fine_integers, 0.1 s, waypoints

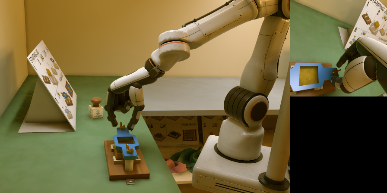R 407 243 90, 0 -1 -100, 100 0 0, 15, tips 21 45 176, 22 100 178, 8 61 105, -14 57 94, -30 55 84. Base. Camera 39 1063 467, 33 -89 -30, -93 -37 7
40749,24280,8997,22148,22138,-60,1458,2149,4469,17636,2165,9974,17799,829,6141,10518,-1430,5677,9408,-2977,5527,8443,0,0,0

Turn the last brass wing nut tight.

40935,24353,8997,21424,22826,-63,853,2144,4606,17661,2165,8779,17799,891,6163,10575,-1440,5657,9408,-3026,5533,8514,-8,14,-5
